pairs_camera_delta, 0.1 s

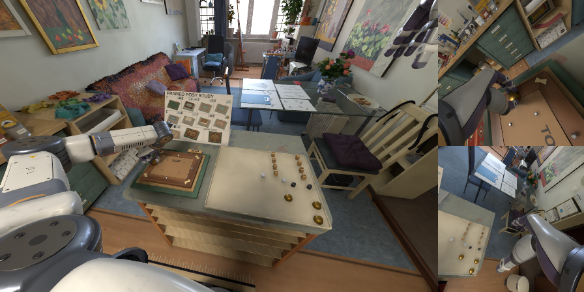R 373 -182 292, 0 75 66, 42 -60 68, 96, tips 15 -12 123, 21 106 124, 4 106 125, -13 107 122, -28 104 102. L -328 74 736, 0 75 66, 99 9 -11, 16, tips 15 -30 124, 24 -60 126, 7 -62 125, -10 -40 60, -21 -40 54. Base. Head 25 41. Camera 599, 0 -75 -66

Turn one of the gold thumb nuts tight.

R: position x=-1 y=+0 z=+0 rotation rx=+0.0 ry=+0.0 rz=+0.0 | L: position x=-1 y=+1 z=-1 rotation rx=+0.1 ry=+23.5 rz=+20.6 grip=-15 thumb thumb_x=+1 thumb_y=-14 thumb_z=-4 index index_x=-2 index_y=+8 index_z=-3 middle middle_x=+0 middle_y=+6 middle_z=-2 ring ring_x=+0 ring_y=-1 ring_z=-2 little little_x=+0 little_y=+0 little_z=-2 | base forward=+0 left=+0 turn_left=+0.0
